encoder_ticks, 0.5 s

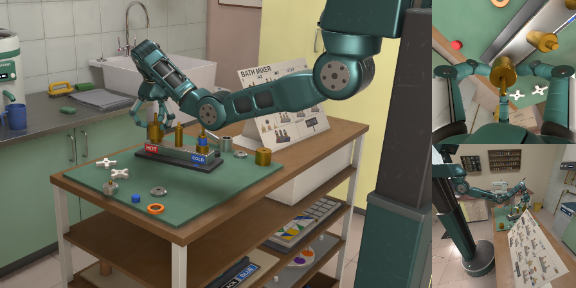R joints -11 59 63 -38 -102 -127, 658 43 101, 0 0 -100, -53 85 0, 48, tips 0 -34 138, 28 16 137, -27 15 136. Torso joints 612. Base. Camera -417 900 568, 65 -68 -35, -71 -70 4
1925,2720,2769,1616,885,607,48,0,-34,138,28,16,137,-27,15,136,612,0,0,2048

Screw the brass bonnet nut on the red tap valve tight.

1980,2643,2948,1939,1000,122,41,0,-28,136,25,15,136,-24,14,136,612,0,0,2048
